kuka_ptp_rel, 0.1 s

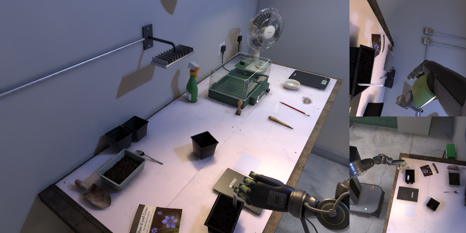R joints 146 13 48 125 -134 -69 71, 513 13 183, 67 -53 -51, 71 65 27, 32, tips 16 18 113, 17 82 113, 6 50 71, -12 46 64, -26 44 58. Torso joints 699. Camera 399 502 759, 49 -65 -58, -80 -60 0

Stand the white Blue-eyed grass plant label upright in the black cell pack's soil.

PTP_REL {A1 0.70, A2 0.11, A3 0.74, A4 -0.04, A5 1.17, A6 -0.01, A7 -0.78}
GRIP(37.0)
